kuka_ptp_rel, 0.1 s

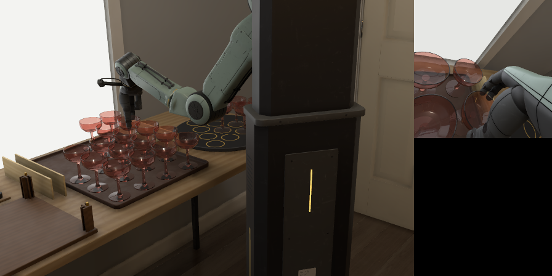R joints -39 31 80 -25 -83 41, 653 363 891, 0 0 -100, 99 -10 0, 77, tips 19 8 149, 31 105 150, 8 104 150, -13 49 77. Torso joints 651. Camera -1223 453 1509, 92 -19 -35, -21 -98 -3

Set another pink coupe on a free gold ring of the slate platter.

PTP_REL {A1 -0.01, A2 0.02, A3 0.05, A4 -0.01, A5 -0.07, A6 -0.02}
GRIP(61.0)
SET_thumb({thumb_x 0.0, thumb_y 1.1, thumb_z 0.0})
SET_index({index_x -0.9, index_y -2.8, index_z 0.0})
SET_middle({middle_x 0.0, middle_y -1.7, middle_z -0.3})
SET_ring({ring_x 0.0, ring_y 0.0, ring_z -0.9})
